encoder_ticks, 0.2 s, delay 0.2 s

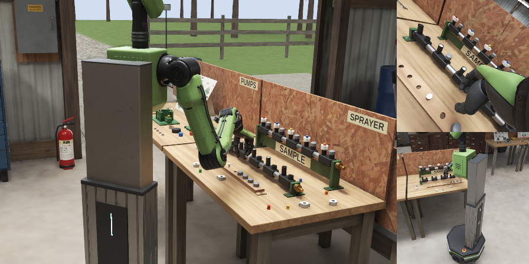R joints 0 19 118 -85 33, 467 -281 99, 1 0 -100, 89 -46 1, 34, tips 15 22 125, 24 72 125, 6 71 126, -10 40 66. Torso joints 810. Base. Camera -1433 -888 743, 88 39 -27, 40 -91 2
2052,2265,3387,1077,2422,34,15,22,125,24,72,125,6,71,126,-10,40,66,810,0,0,2048

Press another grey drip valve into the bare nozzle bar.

1906,2317,3437,1150,2509,34,15,22,125,24,71,125,6,71,126,-10,41,65,810,0,0,2048
